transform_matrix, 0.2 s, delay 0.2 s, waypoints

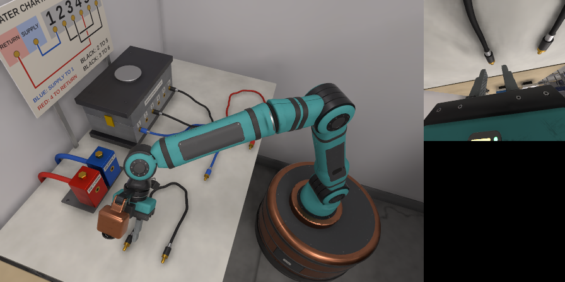R 900 267 54, 24 55 -80, -92 39 0, 33. Camera 741 577 821, -12 -64 -76, -99 11 6
matrix: -0.314 -0.919 0.240 0.900 -0.734 0.395 0.553 0.267 -0.603 -0.002 -0.798 0.054; gripper: 0.033

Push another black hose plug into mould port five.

matrix: -0.294 -0.919 0.264 0.902 -0.694 0.395 0.602 0.265 -0.657 -0.007 -0.754 0.048
